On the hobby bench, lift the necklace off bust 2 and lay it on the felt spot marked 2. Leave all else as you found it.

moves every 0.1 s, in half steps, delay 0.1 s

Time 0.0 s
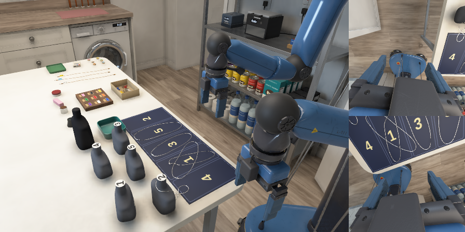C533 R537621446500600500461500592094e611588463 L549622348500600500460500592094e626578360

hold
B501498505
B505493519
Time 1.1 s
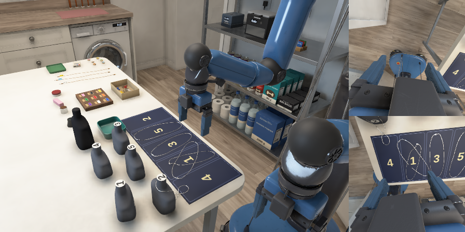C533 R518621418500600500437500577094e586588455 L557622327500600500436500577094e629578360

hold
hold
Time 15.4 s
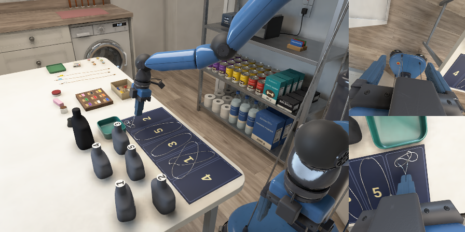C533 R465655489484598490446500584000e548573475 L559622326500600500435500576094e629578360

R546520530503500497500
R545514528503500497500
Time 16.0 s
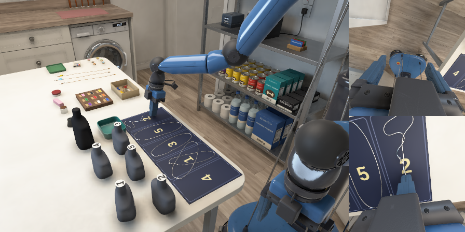C533 R480661499487599492446500584000e560579476 L559622326500600500435500576094e629578360

R535504521
R526504516
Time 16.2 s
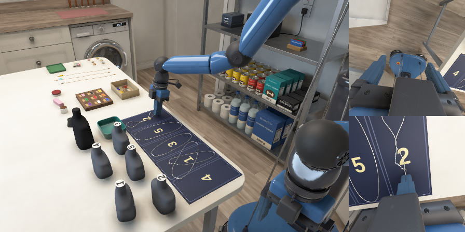C533 R485662502488599492446500584000e563581476 L559622326500600500435500576094e629578360

R513502509
hold
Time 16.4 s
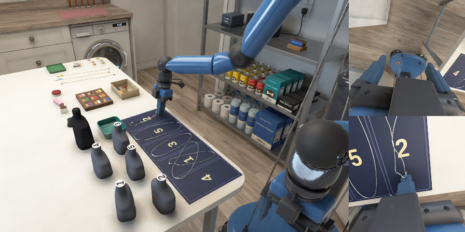C533 R488662503488599492446500584000e565582476 L559621326500600500435500576094e629578360

hold
hold
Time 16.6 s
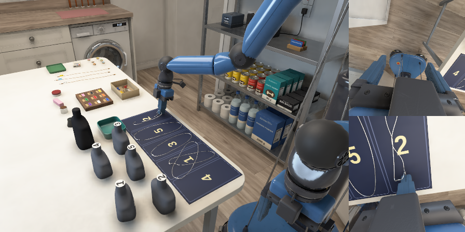C533 R489662504488599492446500584000e565582476 L559622326500600500435500576094e629578360

hold
R500498500500500500530
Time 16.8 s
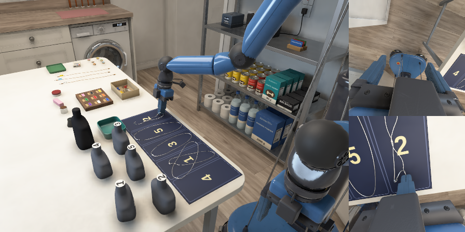C533 R489662504488599492446500584000e565582476 L559622326500600500435500576094e629578360

hold
hold
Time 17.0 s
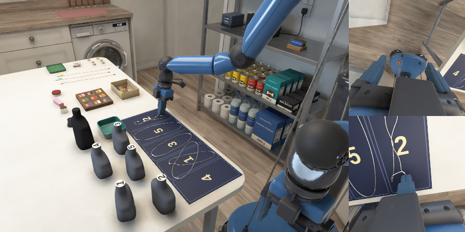C533 R489662504488599492446500584000e565582476 L559622326500600500435500576094e629578360

hold
hold
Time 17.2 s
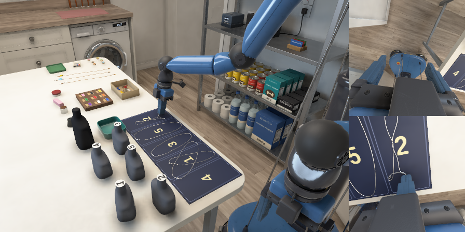C533 R489662504488599492446500584007e565582476 L559622326500600500435500576094e629578360

hold
R503498500500500500505
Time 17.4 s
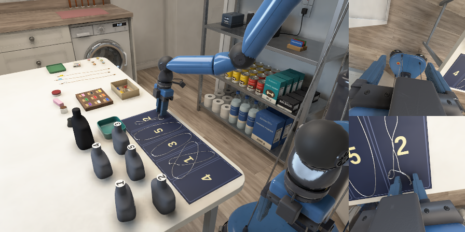C533 R489662504488599492446500584030e565582476 L559622326500600500435500576094e629578360

R503488500
R500476500500500500512
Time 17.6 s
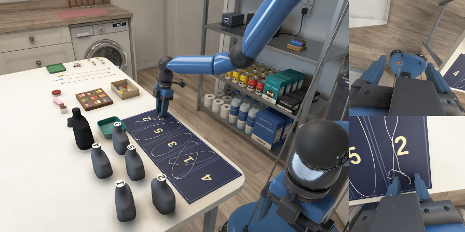C533 R489662504488599492446500584035e565582476 L559622326500600500435500576094e629578360

R499458501
R501444501500500500522
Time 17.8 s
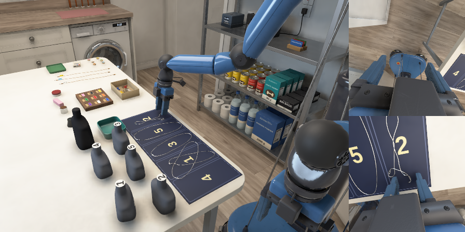C533 R489659504488599492446500584047e566582476 L559622326500600500435500576094e629578360

R506430503
R509424505499500501526
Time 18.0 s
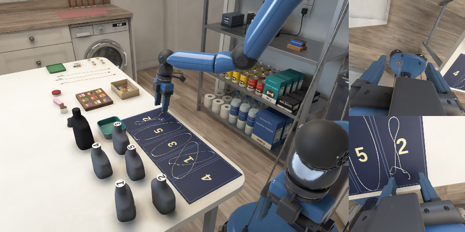C533 R489653504488599493446500584061e567583475 L559622326500600500435500576094e629578360

R510428507
R510438507499500501511
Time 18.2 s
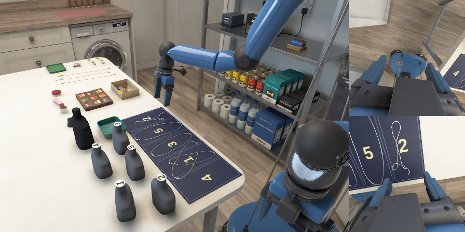C533 R489645505487599492446500584084e569583475 L559622326500600500435500576094e629578360

R507454504499500501500
R504470504
